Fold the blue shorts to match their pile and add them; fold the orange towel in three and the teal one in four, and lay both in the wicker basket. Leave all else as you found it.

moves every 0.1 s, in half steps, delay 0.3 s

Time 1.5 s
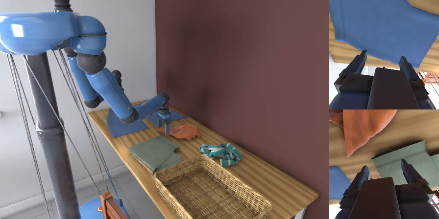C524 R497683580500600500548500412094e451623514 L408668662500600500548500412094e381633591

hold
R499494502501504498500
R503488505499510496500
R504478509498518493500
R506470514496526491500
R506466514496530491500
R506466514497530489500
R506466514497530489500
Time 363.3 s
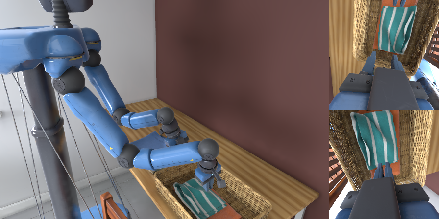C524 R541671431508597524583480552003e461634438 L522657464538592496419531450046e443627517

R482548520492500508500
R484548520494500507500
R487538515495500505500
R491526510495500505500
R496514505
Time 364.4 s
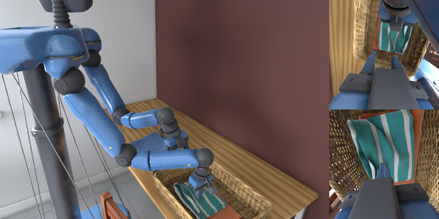C524 R535690440497599514585495553000e458637443 L522657464538592496419531450046e442627517

hold
R498498499
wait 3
R500504500
R497508497
R493510496499500502500
R490510493
R487506488498500501500
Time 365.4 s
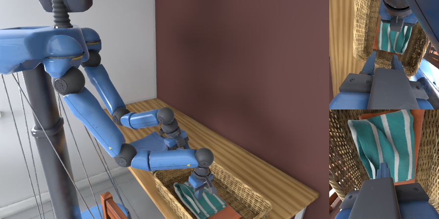C524 R535690439497599514585495553000e457637443 L522657464538592496419531450046e442627517

R485502485
R487500486498500499500
R488500484
R488500484498500499500
R488500484
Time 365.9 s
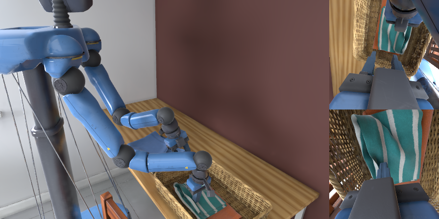C524 R531692436496599513585497553000e455638443 L522657464538592496419531450046e442627517

R488500484
R488500482498500499500
R488502482
R488502484499500498500
R493504490
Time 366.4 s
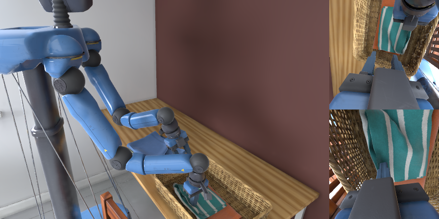C524 R528692432496599512585497553000e452640441 L522657464538592496419531450046e442627517

R495506495
hold
R500502500
hold
hold
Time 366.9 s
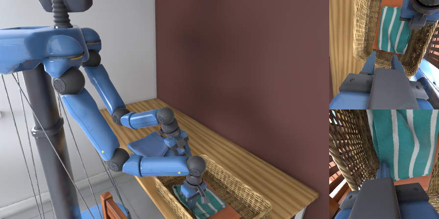C524 R526693429498599511585496553000e450641441 L522657464538592496419531450046e442627517

hold
R500484500
R500470500501500498510
R505454497503500497507
R510444494506500493510
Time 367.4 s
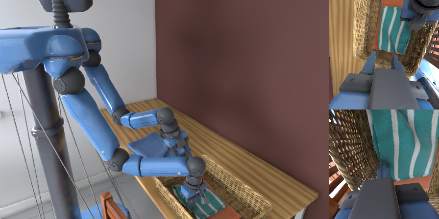C524 R526692429498599511585496553000e450641441 L522657464538592496419531450046e442627517

R517440490508500492500
R524444488511500491515
R531446486511500491500
R535446487511500491526
R536446489511498491500
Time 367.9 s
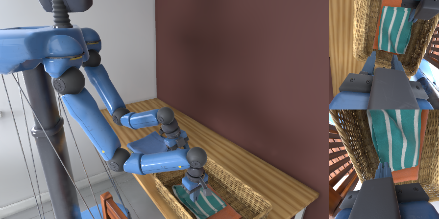C524 R530678427504598517584487552010e453639438 L522657464538592496419531450046e442627517

R538448492512498489519
R541452493512500489500
R543454496509500490510
R536462498507500491500
R525474499506500493500
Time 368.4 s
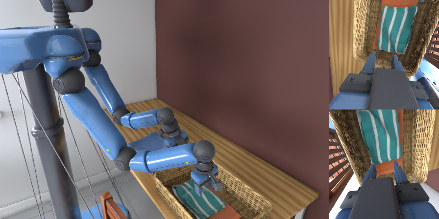C524 R541663424514595528582473551052e461633433 L522657464538592496419531450046e442627517

R513486499
R504496499
R500500500
hold
hold
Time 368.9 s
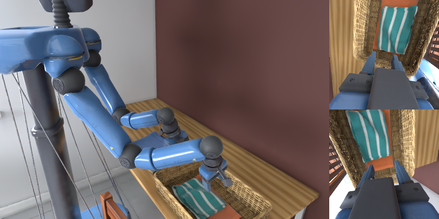C524 R547657423518593532580468550060e465629430 L522657464538592496419531450046e442627517

hold
hold
hold
hold
hold
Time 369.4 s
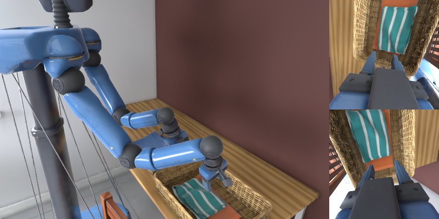C524 R547657423518593532580468550060e465629431 L522657464538592496419531450046e442627517

hold
hold
hold
hold
hold
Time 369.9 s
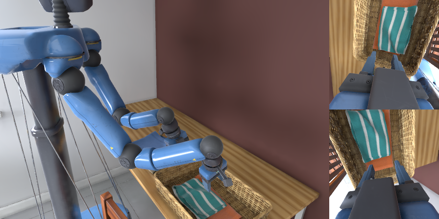C524 R547657423518593532580468550060e465629431 L522657464538592496419531450046e442627517

done
